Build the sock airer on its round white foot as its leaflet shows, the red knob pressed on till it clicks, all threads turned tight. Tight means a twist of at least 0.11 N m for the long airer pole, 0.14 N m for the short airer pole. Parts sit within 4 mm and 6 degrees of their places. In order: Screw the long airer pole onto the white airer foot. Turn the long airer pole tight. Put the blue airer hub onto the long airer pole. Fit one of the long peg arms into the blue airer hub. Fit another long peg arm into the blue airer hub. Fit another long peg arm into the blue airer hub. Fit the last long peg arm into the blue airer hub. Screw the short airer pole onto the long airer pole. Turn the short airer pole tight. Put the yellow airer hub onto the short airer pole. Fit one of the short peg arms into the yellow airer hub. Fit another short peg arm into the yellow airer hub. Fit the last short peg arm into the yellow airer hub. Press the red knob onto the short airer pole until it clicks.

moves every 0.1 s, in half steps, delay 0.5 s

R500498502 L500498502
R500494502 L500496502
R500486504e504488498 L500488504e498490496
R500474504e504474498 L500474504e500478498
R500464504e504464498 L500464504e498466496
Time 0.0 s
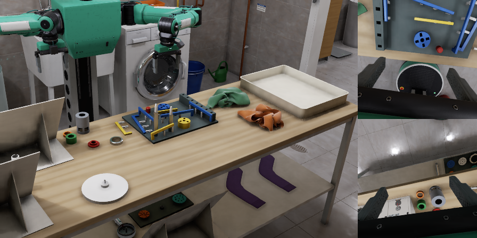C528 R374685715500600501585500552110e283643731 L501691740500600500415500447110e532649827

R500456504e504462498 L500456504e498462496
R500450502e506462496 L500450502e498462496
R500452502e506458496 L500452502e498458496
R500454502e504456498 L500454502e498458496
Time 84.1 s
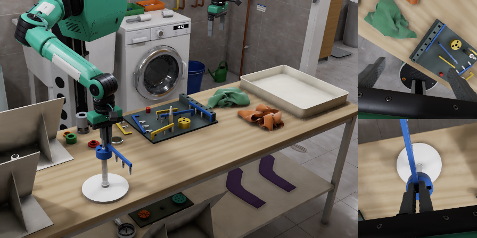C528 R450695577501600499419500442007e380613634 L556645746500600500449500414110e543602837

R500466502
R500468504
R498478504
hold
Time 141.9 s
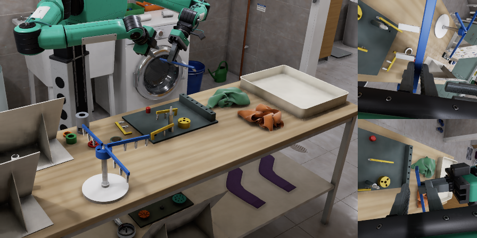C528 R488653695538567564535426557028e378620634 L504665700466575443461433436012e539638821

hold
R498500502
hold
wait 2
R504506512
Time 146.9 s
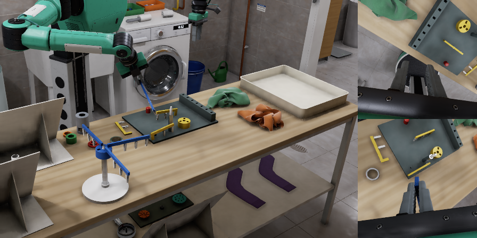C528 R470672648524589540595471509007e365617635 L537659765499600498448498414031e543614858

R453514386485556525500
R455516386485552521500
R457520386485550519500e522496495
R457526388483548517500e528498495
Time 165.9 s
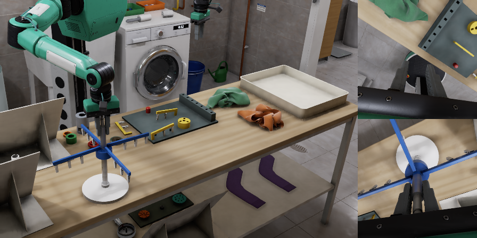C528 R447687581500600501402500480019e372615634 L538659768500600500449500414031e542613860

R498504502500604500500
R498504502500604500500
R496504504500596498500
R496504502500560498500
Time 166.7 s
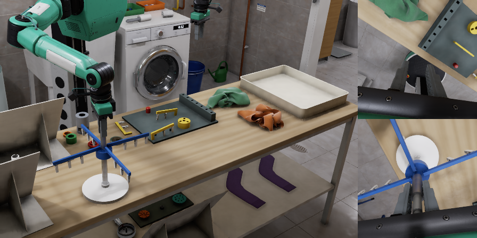C528 R447687581500600500489500599019e371615634 L538659768500600500449500414031e542613860

R500502502500494500500
R500502502500456500500
R500496504500418500500
R498494504498402500500e506496498
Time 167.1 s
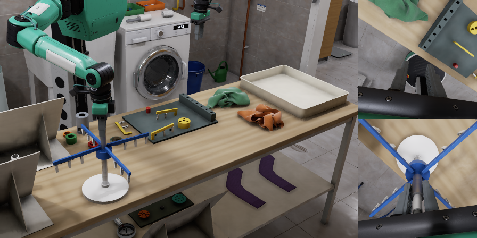C528 R447687581500600500497500600019e371615634 L538659768500600500448500414031e542613860

R498496504498398500500
R500496504500398500500
R500498502500398500500
R500498502498398500500
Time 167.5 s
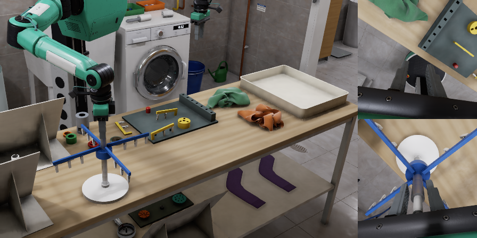C528 R447688581500600501465499594031e371615634 L538659768500600500448500414031e542613860

R498498504498398500500
R498496504500398500500
R498496502500398500500e510496498
R500498502500398500500
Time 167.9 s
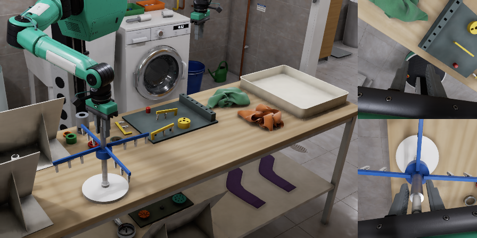C528 R447688581500600501409500541031e372615634 L538659768500600500449500414031e542613860

R500496502498400498500
R498496504498400498500
R498498504500398500500
R498498504500398500500
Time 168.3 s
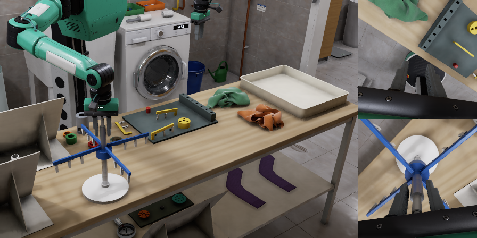C528 R447688581500600500407500464031e371615634 L538659768500600500448500414031e542613860

R500496502498398500500
R500496502498400500500e508498500
R500498504500398500500
R498498504500398500500
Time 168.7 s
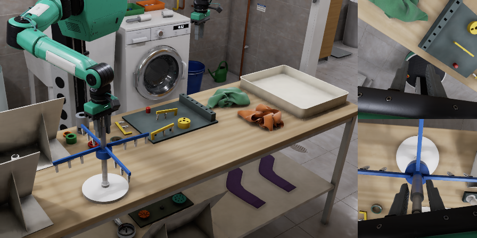C528 R447688581500600500450500413031e371616634 L538659768500600500449500414031e542613860

R498498504498398500500
R498496502498398500500
R498496502500398500500e512496498
R500496504500400500500
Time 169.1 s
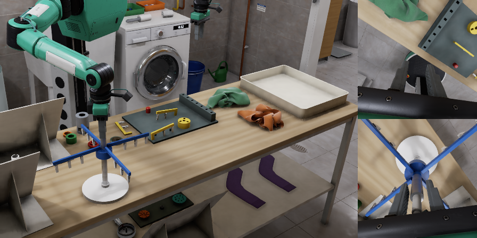C528 R447688581500600500526500403031e371616634 L538659768500600500448500414031e542613860

R500496504498400500500
R498498502498398500500
R498498502500406500500
R500496504500442500500
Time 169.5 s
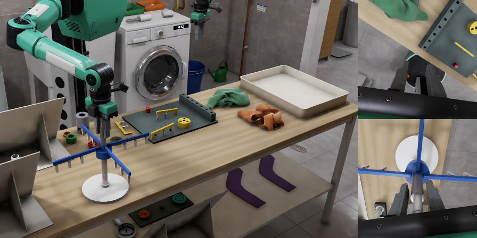C528 R447688581500600501592500460031e371616634 L538659768500600500448500414031e542613860

hold
hold
R498498504500500500469
hold
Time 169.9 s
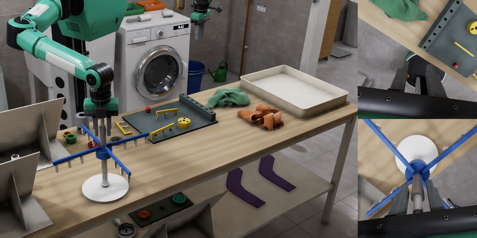C528 R447688581501600501594499534031e371617634 L538659768500600500449500414031e542613860

hold
hold
R498496502498508500500
R498496502500544500500
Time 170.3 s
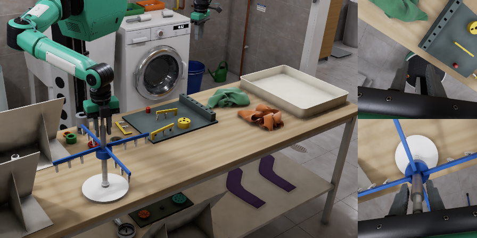C528 R447688581501600501591499542031e371617634 L538659768500600500448500414031e542613860

R498496502500582500500
R500496502500598500500e508494500
R498496502500602500500
R498496504500602500500
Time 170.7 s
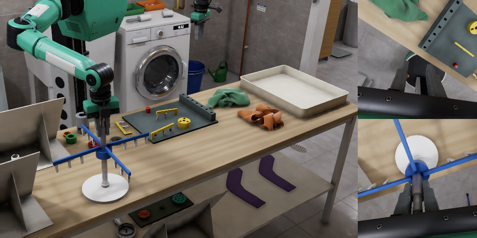C528 R447688581500600501591499541019e371617634 L538659768500600500449500414031e542613860

R498496502500602500500
R498496502500602500500
R498496504500602498500
R498496504500602498500e508496498
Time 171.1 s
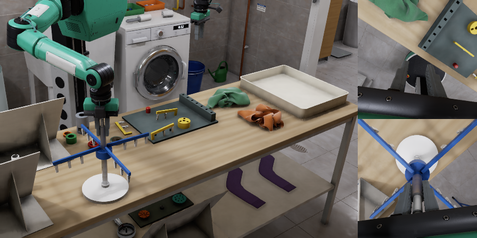C528 R447688581500600500598500481019e371616634 L538659768500600500449500414031e542613860

R498496502502602498500
R498496502502602498500
R498496504500602498500
R498496504500602498500
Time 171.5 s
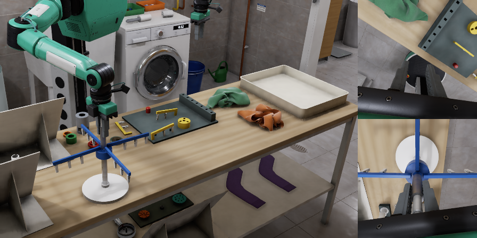C528 R447688581500600500547500412019e371616634 L538659768500600500449500414031e542613860

R498496502500602498500e508494498
R498496504500602498500
R500496504500602498500
R498496502500602498500
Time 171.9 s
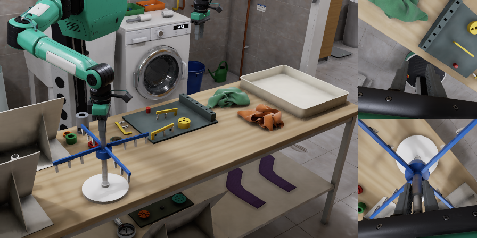C528 R447688581500600500480500402019e371616634 L538659768500600500449500414031e542613860

R498496502500602498500
R498496504500602498500
R500496504500602498500
R500496502500602498500e510496498
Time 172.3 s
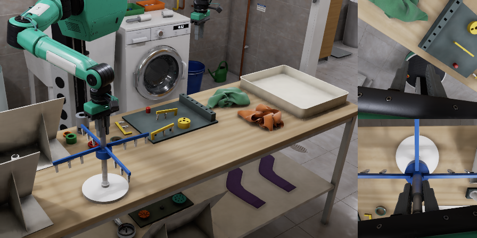C528 R447688581500600500411500454019e371615634 L538659768500600500448500414031e542613860

R500496504500602498500
R500496504500602498500
R500496502500602498500
R500496502500602498500
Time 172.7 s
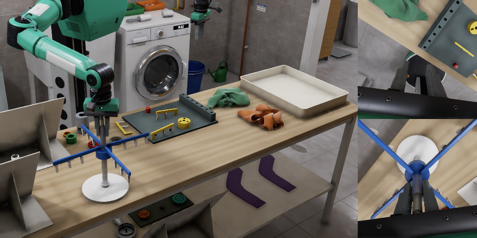C528 R447688581500600500405500530019e371616634 L538659768500600500448500414031e542613860

R500496504500594498500e506496498
R498496504500558498500
hold
hold
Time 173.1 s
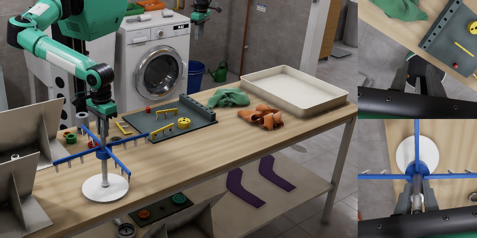C528 R447688581500600500446500584019e371615634 L538659768500600500448500414031e542613860

hold
R502496502500500500512
R502496502500494500500
R502496504500456498500
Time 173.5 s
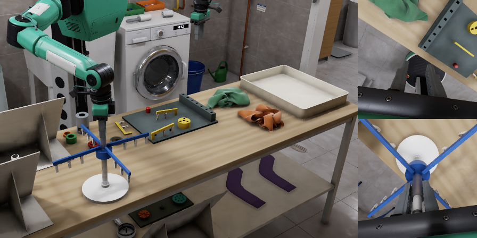C528 R447688581500600500498500600019e371615634 L538659768500600500449500414031e542613860

R500498504498416498500
R498498504498402500500
R498496504500400500500
R500498502500398500500e508496500
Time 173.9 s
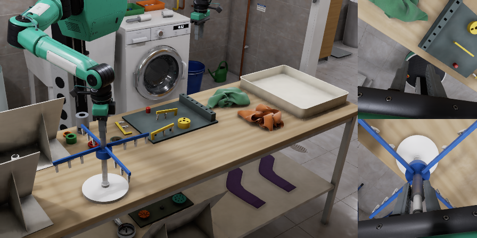C528 R447688581499600501497499600031e372615634 L538659768500600500448500414031e542613860

R500498502498398500500
R500496504498398500500
R498496504500398500500
R498496502500398500500
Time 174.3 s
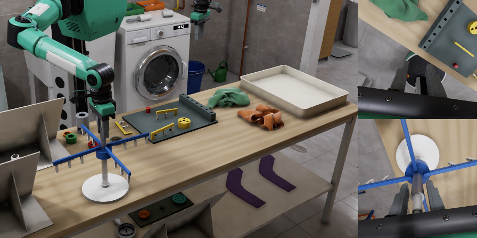C528 R447688582500600501433500574031e372615634 L538659768500600500449500414031e542613860

R498498502498398500500
R500498504498398500500
R500496504500398500500
R500496504500398500500e508496500
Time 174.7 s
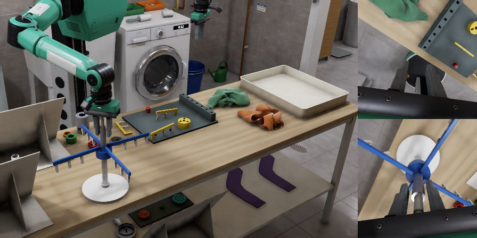C528 R447688581500600501400500494031e372615634 L538659768500600500449500414031e542613860

R498498502498398500500
R498496502498398498500
R498496504500398500500
R500496504500398500500
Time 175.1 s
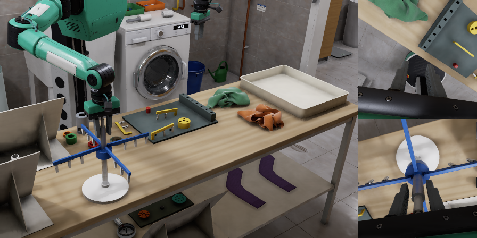C528 R447688581500600500427500432031e372616634 L538659768500600500448500414031e542613860

R500498502500400500500
R498498502498400500500e510498498
R498496504498398500500
R498496504500398500500
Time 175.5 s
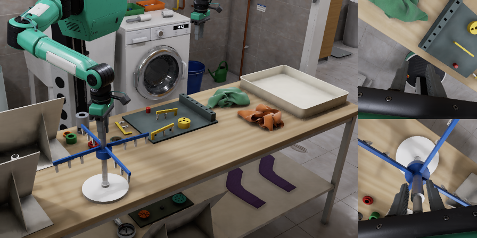C528 R447688581500600500497500400031e371616634 L538659768500600500449500414031e542613860

R498498504500398500500
R500498502500398500500
R500496502498398500500
R500496504498398500500
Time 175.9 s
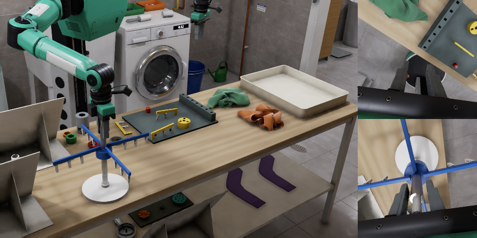C528 R447688581500600500569500427031e371616634 L538659768500600500448500414031e542613860

R498496504498406500500e508496498
R498498502500442500500
R498496502500480500500
hold
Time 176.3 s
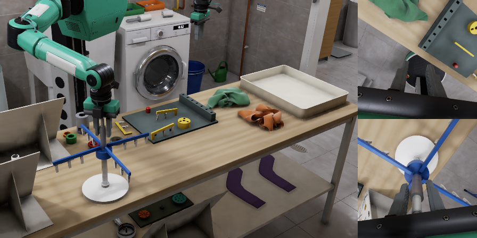C528 R447688581501600500600499508031e371617634 L538659768500600500449500414031e542613860

R500496504500502500469
R500496504
hold
hold
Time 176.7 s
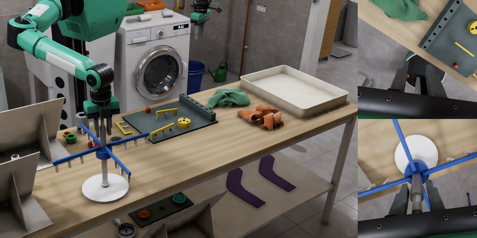C528 R447688581501600500590499543031e371616634 L538659768500600500449500414031e542613860

R500498504500506500500
R500498504500544500500
R500498504500582500500
R500498504500598500500
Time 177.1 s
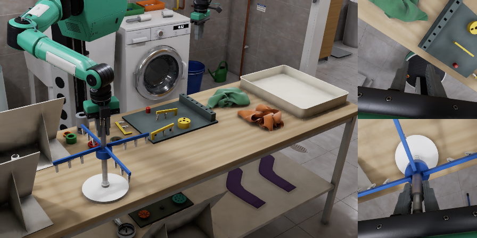C528 R447688581500600500591499542019e371616634 L538659768500600500448500414031e542613860

R500498504500602500500
R500498504500602498500
R500498504502602498500e506494500
R500498504502602498500
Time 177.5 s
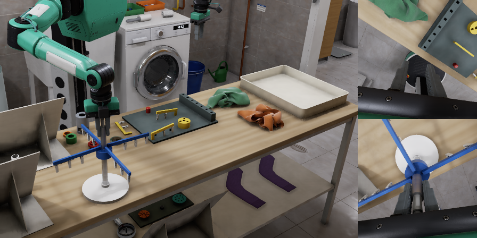C528 R447688581500600500599500510019e371616634 L538659768500600500448500414031e542613860

R502498504500602498500
R502498504500602498500
R502498504502602498500
R502498502502602498500
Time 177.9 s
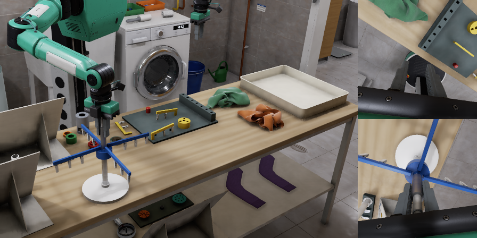C528 R447688581500600500577500437019e371616634 L538659768500600500448500414031e542613860

R502498504500602498500
R502498504500602498500e504494500
R502498502500602498500
R502498502500602498500
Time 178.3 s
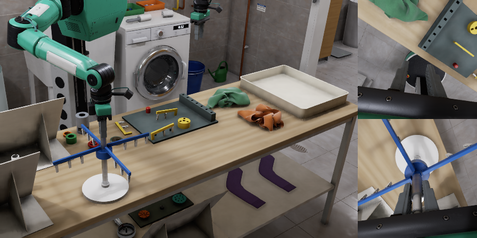C528 R447688581499600500500500400019e372616634 L538659768500600500448500414031e542613860

R500498502500602498500
R500498502500602498500
R502498502500602498500
R502498502500602498500e506496500
